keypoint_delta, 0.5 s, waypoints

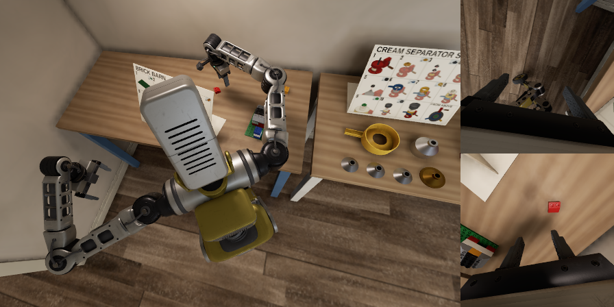R -110 786 737, 8 100 4, -54 1 84, 55. L -599 755 215, 0 100 0, 20 0 98, 110. Base. Camera 907, -9 92 39, 100 10 0

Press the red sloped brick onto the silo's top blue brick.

R439557531508498500532496512 L500500500 B500500500
